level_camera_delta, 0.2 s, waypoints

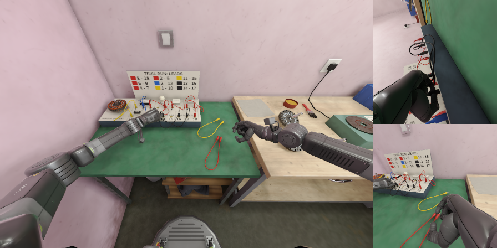R 229 468 387, -67 74 2, 3 -1 100, 12, tips 17 28 106, 18 66 108, 6 43 74, -10 40 66, -22 39 60. L -210 534 623, -20 40 90, -97 8 -25, 0, tips 16 -39 105, 18 -59 107, 7 -45 63, -11 -43 56, -22 -42 51. Base. Head 0 45. Camera 1458, 0 71 71, 100 0 0

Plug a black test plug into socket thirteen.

R500500500500500500499t500500500i499500500m499500500r500500501l500500499 L498522499499499501500t506478483i505522485m500500499r500500500l500500500 B500500500 E500500
